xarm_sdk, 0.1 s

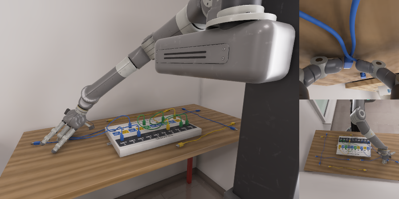R 699 376 8, 25 51 -82, -81 57 11, 21, tips 0 -23 157, 30 125 156, 0 21 160, -30 125 157. Base. Camera -217 405 404, 83 -50 -23, -52 -85 -1
arm.set_servo_cartesian([699.3, 376.4, 8.4, 172.3, 34.2, -129.7])
arm.set_gripper_position(115)
arm.move_thumb(0.0, -23.0, 157.1)
arm.move_index(30.3, 125.0, 156.5)
arm.move_middle(0.0, 20.9, 159.8)
arm.move_ring(-30.3, 125.0, 156.6)
base.move(0.0, 0.0, 0.0)

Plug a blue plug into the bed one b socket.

arm.set_servo_cartesian([699.4, 376.5, 9.2, 172.1, 34.1, -129.8])
arm.set_gripper_position(72)
arm.move_thumb(0.0, -19.0, 158.2)
arm.move_index(30.3, 124.9, 156.6)
arm.move_middle(0.0, 16.6, 159.8)
arm.move_ring(-30.3, 124.8, 156.8)
